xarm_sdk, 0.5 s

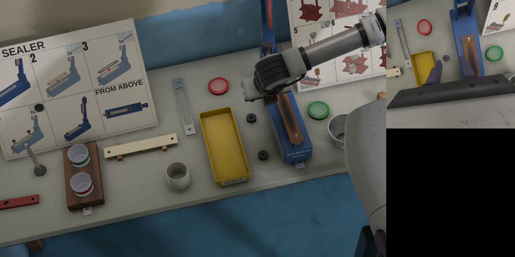R 691 217 120, 45 1 -89, 1 -100 0, 42. Camera -313 453 1384, 60 -3 -80, -19 -98 -10
arm.set_servo_cartesian([690.9, 217.4, 120.0, -179.7, -27.0, 0.2])
arm.set_gripper_position(325)

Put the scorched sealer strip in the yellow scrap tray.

arm.set_servo_cartesian([659.0, 162.1, 106.7, -179.9, -26.7, 0.2])
arm.set_gripper_position(348)
